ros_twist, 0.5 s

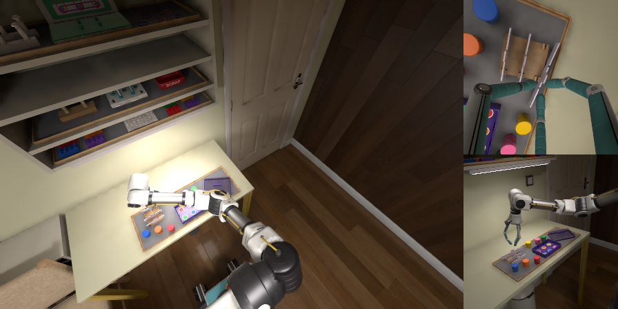R 648 116 98, 16 8 -98, 97 -20 14, 18, tips 0 -15 200, 14 8 200, -14 8 199. Camera 50 -44 1112, 51 -32 -80, -54 -84 0

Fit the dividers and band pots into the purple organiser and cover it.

twist: {linear: {x: 0.034, y: 0.009, z: -0.038}, angular: {x: -0.13, y: 0.22, z: 0.12}}
gripper: {position: 0.019}
thumb: {thumb_x: 0.000, thumb_y: 0.000, thumb_z: 0.000}
index: {index_x: 0.000, index_y: 0.000, index_z: 0.000}
middle: {middle_x: 0.000, middle_y: 0.000, middle_z: 0.000}
